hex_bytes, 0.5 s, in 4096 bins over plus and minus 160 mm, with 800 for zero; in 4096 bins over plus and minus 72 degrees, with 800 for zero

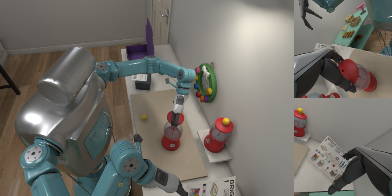R 55 637 184, 0 100 0, 96 0 -29, 96, tips 15 -12 123, 21 106 124, 4 106 125. L 145 788 570, 0 100 0, 23 0 97, 81, tips 14 4 125, 21 -91 126, 4 -91 126. Base. Camera 1051, 0 75 67, 100 0 0

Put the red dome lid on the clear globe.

8008008008008008000008008008008008008008008008007E579581280080080051A80E7FB7FF800800800800800800800800800
